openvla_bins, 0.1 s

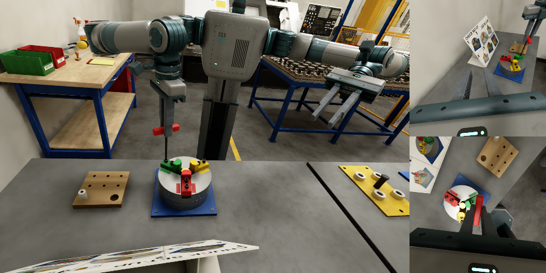R -118 -19 600, -12 82 56, -54 -52 66, 17. L 315 -46 522, -69 70 -20, -65 -48 58, 32. Base. Camera 567, 12 -82 -56

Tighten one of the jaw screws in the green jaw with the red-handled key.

128 128 128 133 93 105 0 128 128 128 128 128 128 65 128 128 128
